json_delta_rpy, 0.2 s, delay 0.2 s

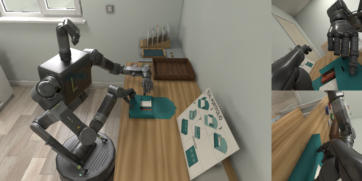R 383 171 47, 55 21 -81, -34 94 0, 63, tips 17 -8 122, 16 95 126, 6 44 75, -10 40 66, -21 39 60. L 448 232 77, 25 -66 -71, -25 66 -71, 96, tips 15 37 106, 21 -130 107, 4 -130 108, -12 -131 104, -30 -124 85. Base. Camera 771 -752 907, -30 74 -61, 93 38 1

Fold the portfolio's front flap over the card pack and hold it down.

{"left": {"position": {"x": -1.2, "y": 2.9, "z": 7.1}, "rotation": {"roll": 7.1, "pitch": 2.9, "yaw": -0.1}}}
